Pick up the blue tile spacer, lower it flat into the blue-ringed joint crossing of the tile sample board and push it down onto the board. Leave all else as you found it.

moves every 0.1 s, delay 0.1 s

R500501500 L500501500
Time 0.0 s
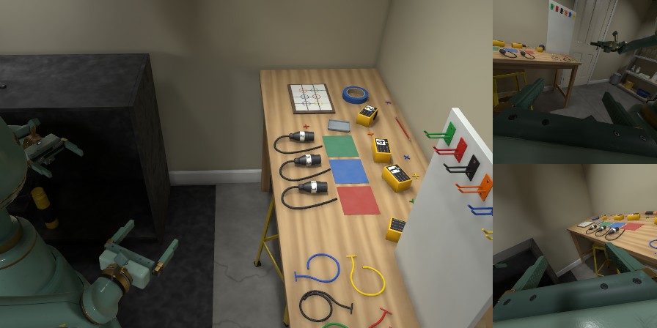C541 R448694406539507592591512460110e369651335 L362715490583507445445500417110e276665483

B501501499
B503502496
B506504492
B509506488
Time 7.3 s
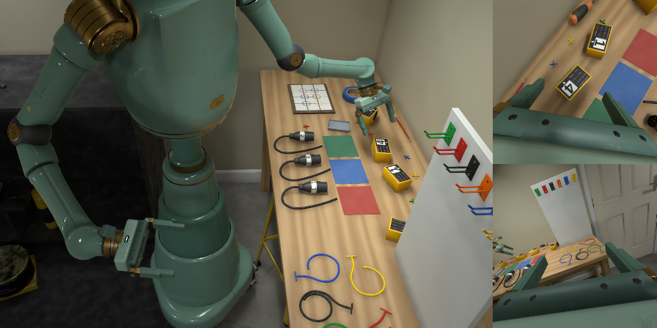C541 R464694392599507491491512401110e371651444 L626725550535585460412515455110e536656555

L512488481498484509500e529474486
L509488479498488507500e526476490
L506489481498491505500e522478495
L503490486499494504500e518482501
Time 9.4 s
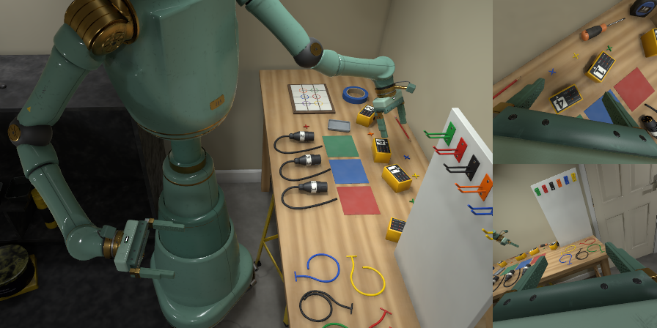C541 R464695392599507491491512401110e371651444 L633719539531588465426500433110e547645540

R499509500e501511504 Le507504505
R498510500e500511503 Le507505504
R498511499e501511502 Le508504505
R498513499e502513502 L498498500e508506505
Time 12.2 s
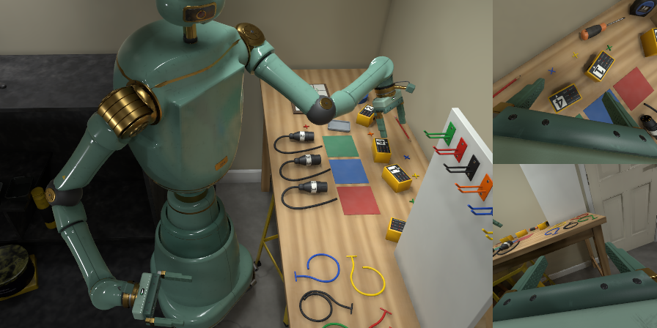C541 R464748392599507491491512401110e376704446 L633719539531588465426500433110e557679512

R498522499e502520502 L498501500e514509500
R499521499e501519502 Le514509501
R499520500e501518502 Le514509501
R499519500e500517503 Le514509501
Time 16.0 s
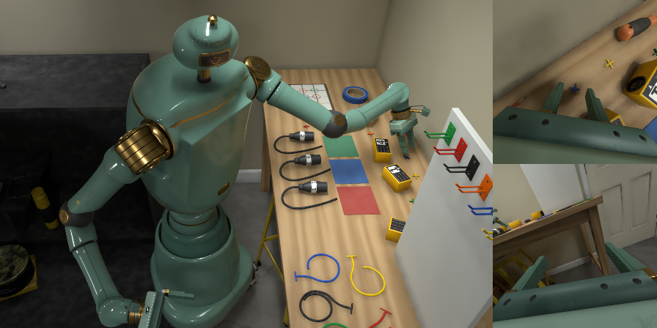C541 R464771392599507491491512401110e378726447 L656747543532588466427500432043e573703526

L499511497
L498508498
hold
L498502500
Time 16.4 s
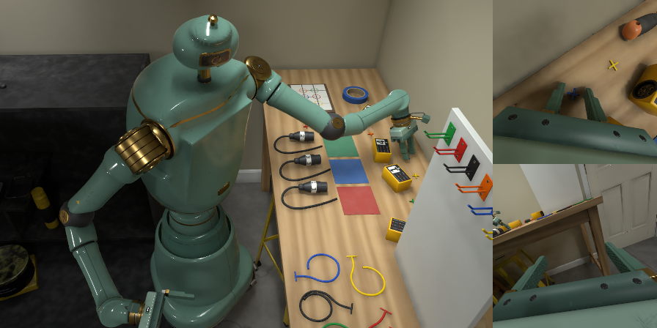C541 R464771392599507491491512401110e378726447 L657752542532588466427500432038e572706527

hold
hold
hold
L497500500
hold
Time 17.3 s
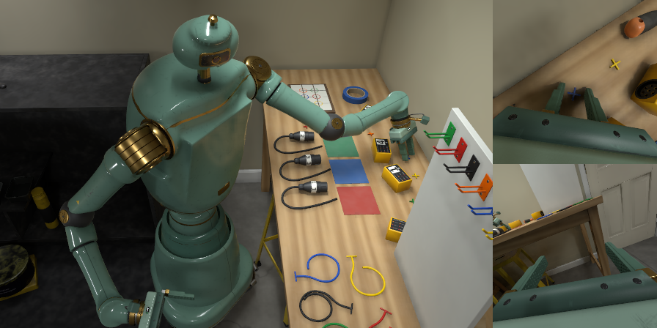C541 R464771392599507491491512401110e378726447 L657753542532588466427500432036e572706527

hold
L498498499
L498494499
L496488501
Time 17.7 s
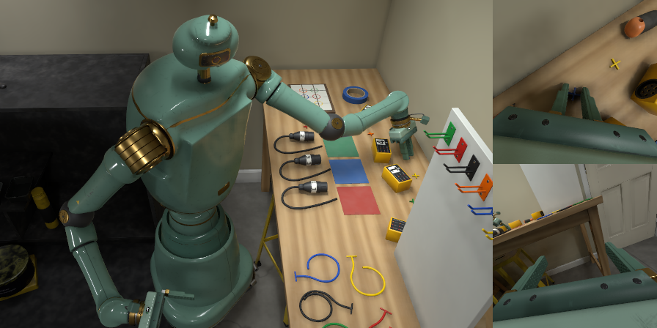C541 R464771392599507491491512401110e378726447 L656753542532588466427500432024e572706527

L492479505
L488472511
L480473521500496500500
L471478531500492501500
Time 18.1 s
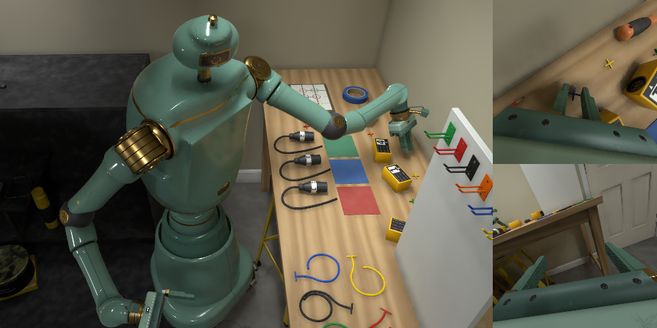C541 R464771392599507491491512401110e378726447 L654745544533588466427501432024e573703524

L467484536500490501500
L465489539500490501500e502500507
L464493540500490501500e503502510
L464495540500489501500e504501512
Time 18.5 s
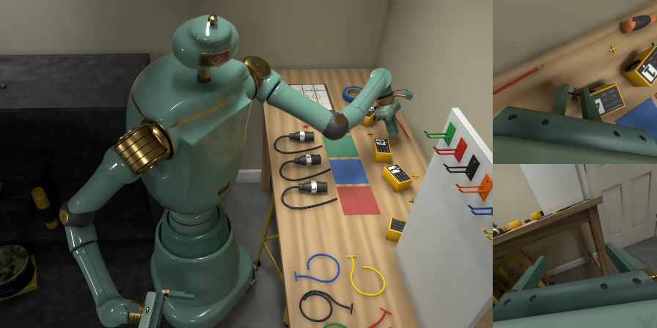C541 R464772392599507491491512401110e378726447 L642737559537588470437500422024e572700521

L465496540500489501500e505501515
L465497540500489501500e506501518
L464499541500489501500e506501520
L464499540500489501500e506501523
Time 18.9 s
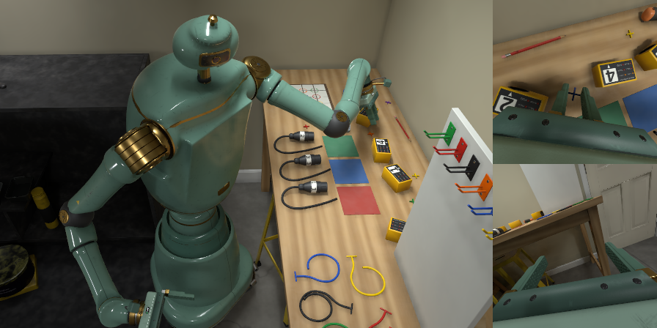C541 R464772392599507491491512401110e378726447 L627735577541588476451500413024e574699523

L464499540500489500500e506502526
L464499541500489500500e506502528
L464500541501489501500e505502531
L465500540501490501500e503503532
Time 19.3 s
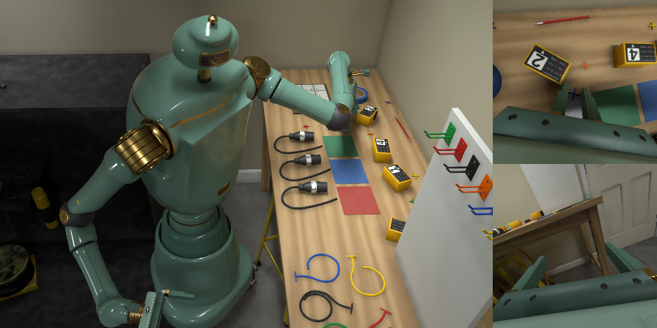C541 R464772392599507491491512401110e378726447 L613735594545588483466500406024e577698532

L465501540500490500500e502504534
L465501540500489500500e500504536
L464502540500489501500e498505536
L464502539500489501500e496506537
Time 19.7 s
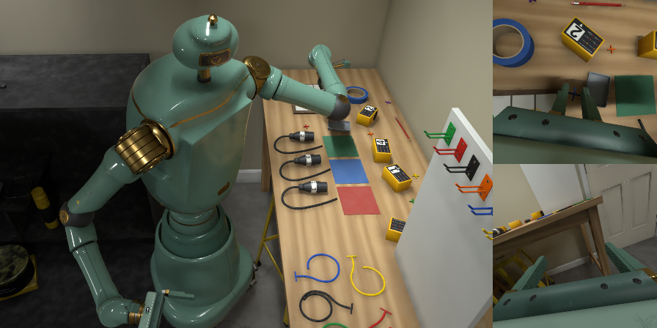C541 R464771392599507491491512401110e378726447 L598735612547588490481499402024e578698545

L465504539501489500500e494508537
L465505539501489500500e491509537
L465508539500491500500e488510538
L467511537500494500500
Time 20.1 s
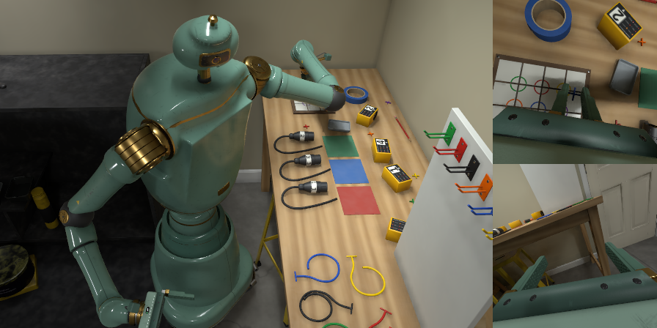C541 R464772392599507491491512401110e378726447 L584737629547588498497499400024e577698561

L475514528501496500500
L483516518
L490515509501500501500
L494512504
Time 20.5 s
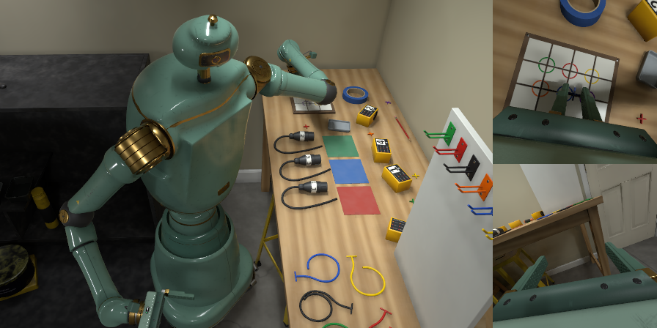C541 R463771392599507491491512401110e378726447 L573743642548588501504499400024e572701574

L497508501
L499505499
hold
hold
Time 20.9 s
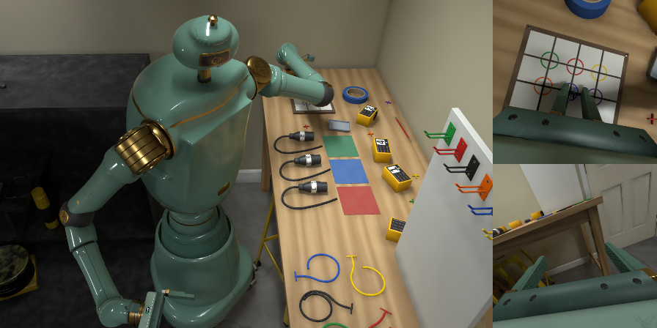C541 R464771392599507491491512401110e378726447 L572747643547588501503500400024e570704574

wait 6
L499500499
hold
hold
hold
L499502504500501499500
L499504508500501498500
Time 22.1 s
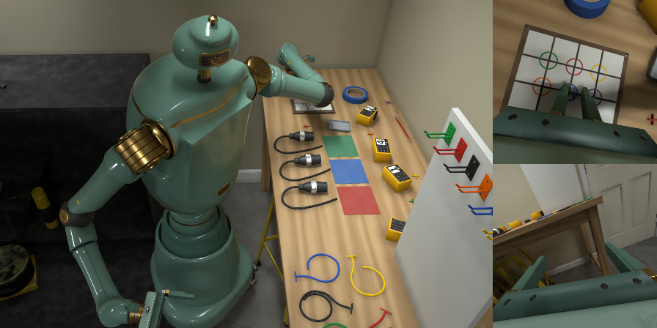C541 R464771392599507491491512401110e378726447 L572747643547588501503500400024e570704574

L498503506
L498502502
hold
hold
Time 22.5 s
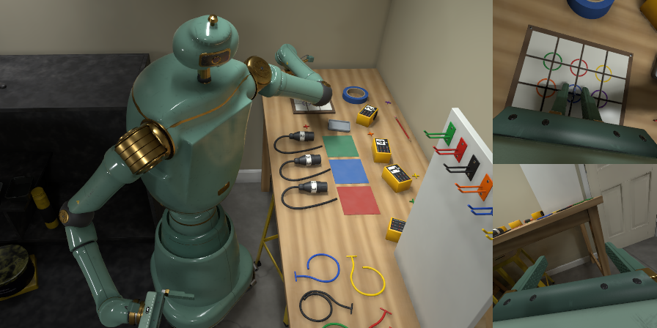C541 R464771392599507491491512401110e378726447 L572748645548588501502500400024e569704576

hold
L498500499
L498501499
L498502500
L499503500
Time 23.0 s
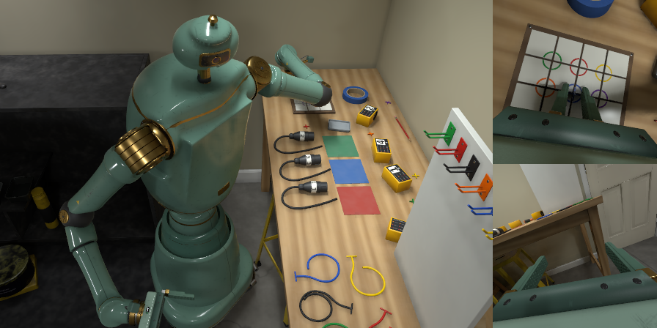C541 R464772392599507491491512401110e378726447 L572749645548588501502500400024e569704576

L499503500501500500500
L498503499
Le495508499
L498501499
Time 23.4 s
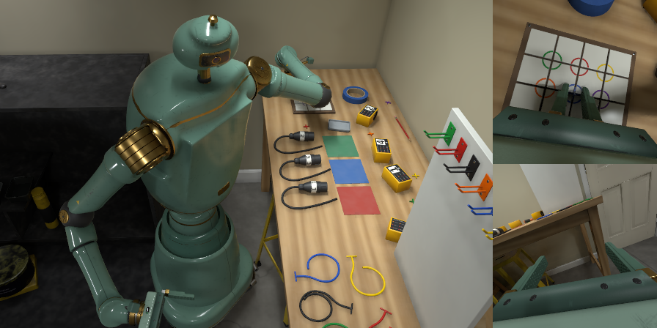C541 R464772392599507491491512401110e378726447 L572750645548587502502501400024e568706576

hold
hold
L498501499499500500510
L498501499499500500508
hold
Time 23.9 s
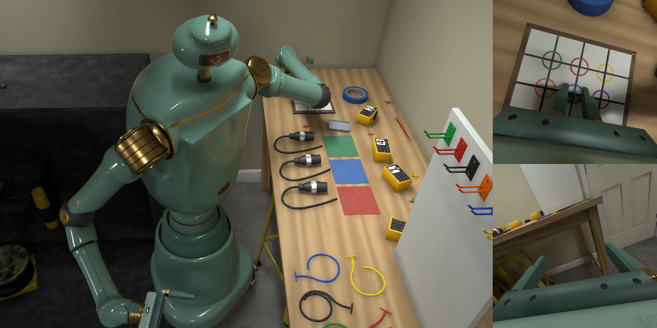C541 R464772392599507491491512401110e379726447 L572750645548587501502500400033e568706576

hold
L498498500
L499494500
L499492500
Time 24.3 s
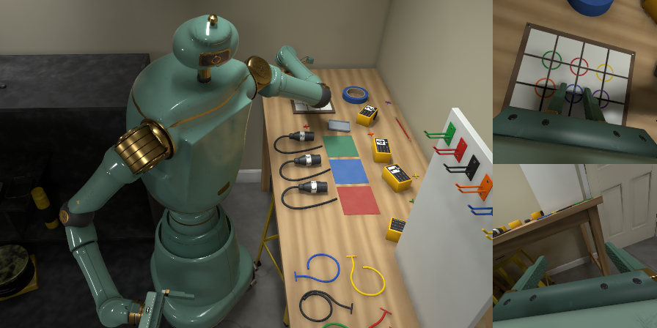C541 R464772392599507491491512401110e378726447 L572750645548588501502500400032e568706576

L499494499
hold
hold
L499500500500500500468
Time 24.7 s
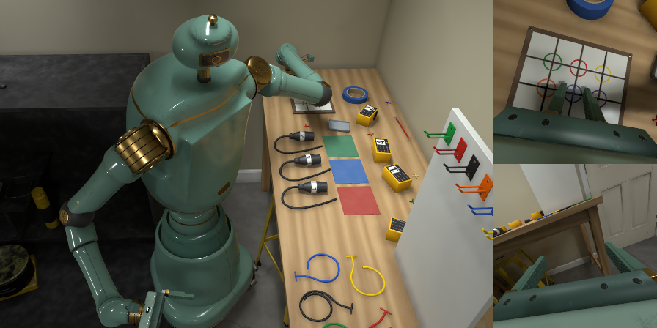C541 R464772392599507491491512401110e378726447 L572748645548588501502500400032e569704576

hold
hold
hold
hold
L499502500
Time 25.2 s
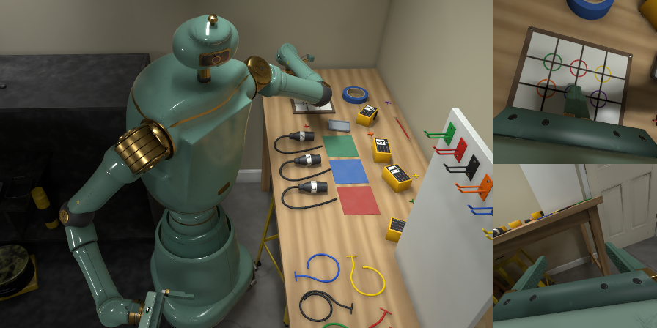C541 R464771392599507491491512401110e378726447 L572748645548588501502500400000e569704576

L499504500
L498505499
L498505499
hold
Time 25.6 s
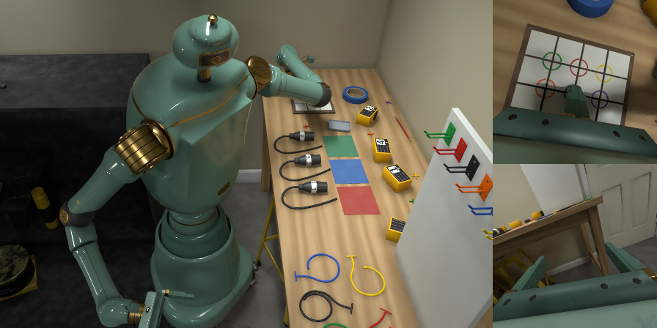C541 R464771392599507491491512401110e378726447 L572749645548588501502500400000e568705576

hold
hold
L498495500
L497487500500500500540
L493474499
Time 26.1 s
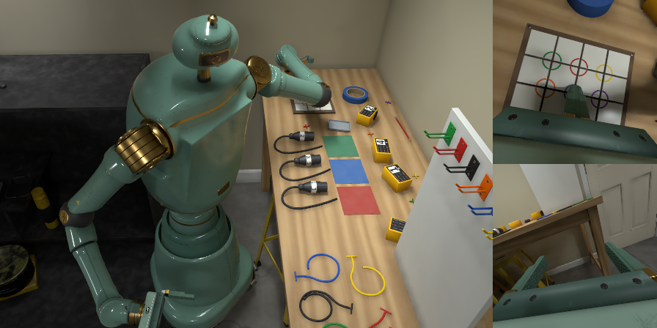C541 R464772392599507491491512401110e378726447 L572749645548588501502500400000e569705576

L487466498500500500540e505482508
L479466499500500500539e504478512
L475469499e503474515
L477477499e502476513
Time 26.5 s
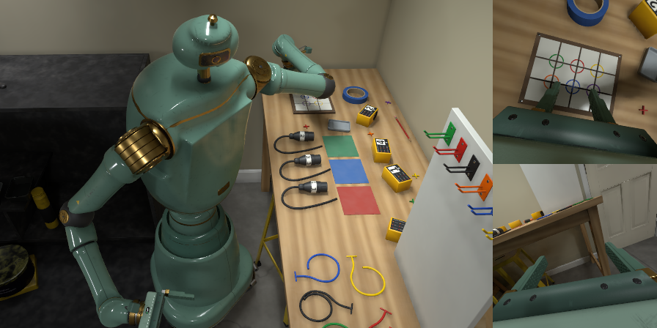C541 R464772392599507491491512401110e378726447 L567736645548588502502501400069e571696579

L481485499e500483510
L489492499
hold
hold
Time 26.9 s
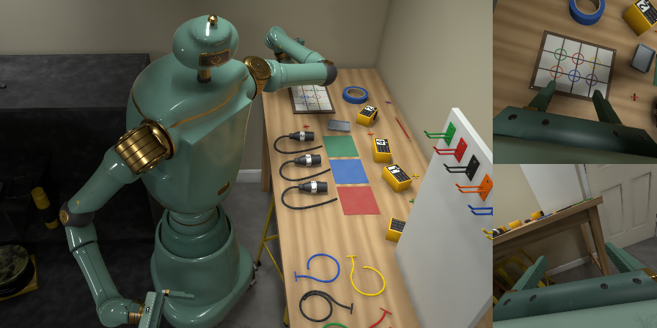C541 R464771392599507491491512401110e378726447 L560729645548588502502501400070e572687584

hold
hold
hold
hold
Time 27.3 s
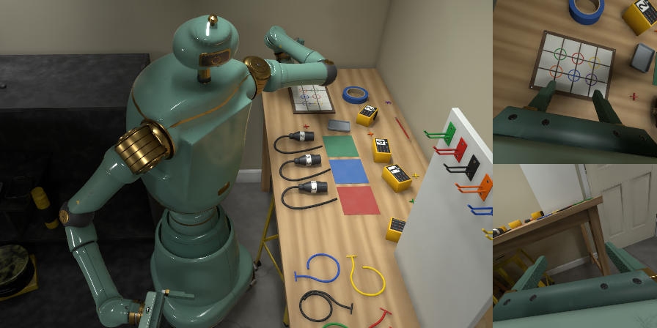C541 R464771392599507491491512401110e378726447 L560729645548588502502501400070e572687584

hold
hold
hold
hold
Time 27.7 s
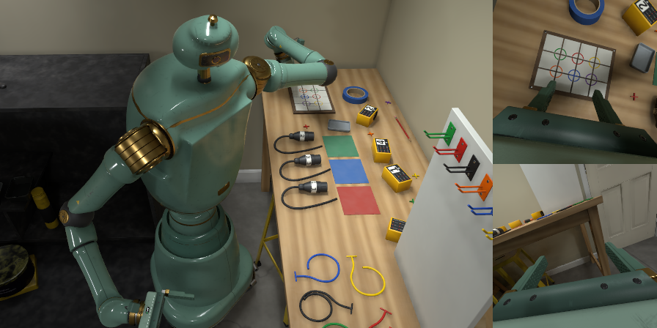C541 R464771392599507491491512401110e378726447 L560729645548588502502501400070e572687584

done
